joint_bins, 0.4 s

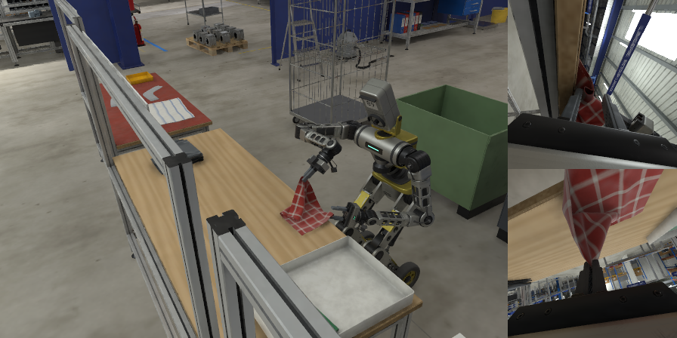R joints 99 19 -84 106 -134 94 -87, 535 -26 949, 81 -5 -59, 14 98 11, 3. L joints -6 16 -16 116 -156 -5 -106, 487 130 823, 88 -33 33, -35 2 94, 37. Torso joints 236. Base. Camera 1518 1266 1977, -42 -75 -51, -86 51 -6

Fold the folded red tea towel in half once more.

128 128 128 128 128 128 128 1 130 141 130 126 152 123 116 85 128 128 128 128
